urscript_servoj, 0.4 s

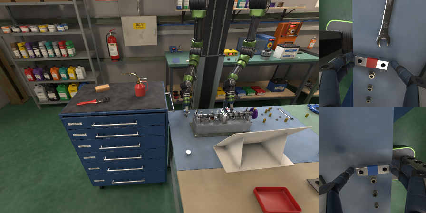R joints 29 -21 78 39 -28 122, 293 -302 17, -3 1 -100, -100 2 3, 86, tips 0 -52 146, 12 51 147, -12 50 147. L joints -46 -15 74 -46 -40 -103, 295 75 18, -2 2 -100, 100 2 -2, 84, tips 0 51 146, 12 -51 147, -12 -50 147. Torso joints 841. Base. Camera 1364 -581 802, -83 4 -56, 6 100 -2
servoj([0.5036, -0.3653, 1.3670, 0.6800, -0.4903, 2.1335]) # right
rq_move(82) # right
set_thumb([0.000, -0.052, 0.146]) # right
set_index([0.012, 0.051, 0.147]) # right
set_middle([-0.012, 0.050, 0.147]) # right
servoj([-0.7972, -0.2638, 1.2931, -0.8056, -0.7067, -1.7903]) # left
rq_move(84) # left
set_thumb([0.000, 0.051, 0.146]) # left
set_index([0.012, -0.051, 0.147]) # left
set_middle([-0.012, -0.050, 0.147]) # left
set_torso([0.841])
set_base([0.000, 0.000, 0.0000])

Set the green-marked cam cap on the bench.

rq_move(80) # right
set_thumb([0.000, -0.053, 0.146]) # right
servoj([-0.7950, -0.2886, 1.3676, -0.7656, -0.7403, -1.8452]) # left
rq_move(82) # left
set_middle([-0.012, -0.051, 0.147]) # left
set_base([0.000, 0.000, 0.0003])
